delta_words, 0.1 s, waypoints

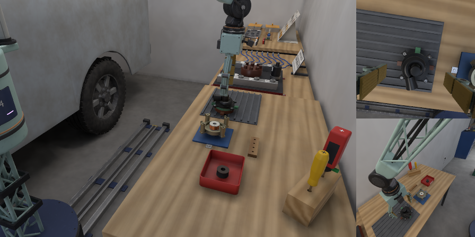R 229 440 1089, -1 100 -1, -33 -1 -94, 137. Base. Camera 568, 1 49 87, 100 -2 0

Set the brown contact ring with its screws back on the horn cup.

R near 1 tipaway 0 B500501500
